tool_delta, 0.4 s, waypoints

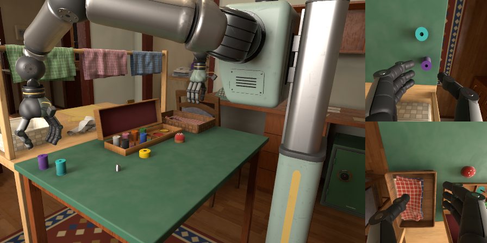R 87 218 1205, 1 100 -1, -52 -1 -85, 69, tips 0 -44 145, 23 43 146, 0 43 147, -23 43 146. L -448 294 741, 0 100 1, -59 1 -81, 47, tips 0 33 145, 23 -32 147, 0 -32 147, -23 -32 147. Base. Camera 389, 1 27 96, 100 -4 0

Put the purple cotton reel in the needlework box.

R500500500500500500501t500500500i500500500m500500500r500500500 L499503509500500500501t500500500i500500500m500499500r500500500 B500500500
